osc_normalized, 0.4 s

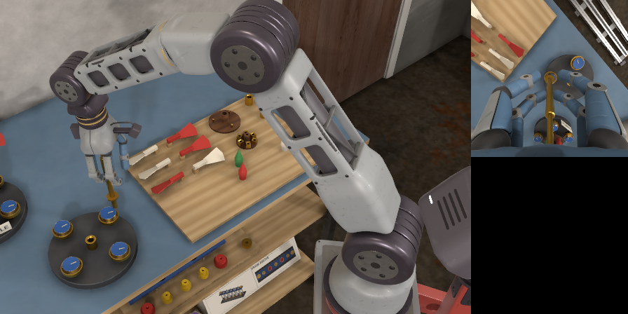R 832 -158 998, -11 0 -99, 0 100 0, 26, tips 18 -21 147, 18 21 147, -18 12 144, -18 -12 144. Camera 484 620 1906, 8 -68 -73, -99 -12 0

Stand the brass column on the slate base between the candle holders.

[0.204, 0.368, -0.062, 0.000, 0.000, 0.000, 0.59, 0.000, 0.000, 0.000, 0.000, 0.000, 0.000, 0.000, 0.000, 0.000, 0.000, 0.000, 0.000]
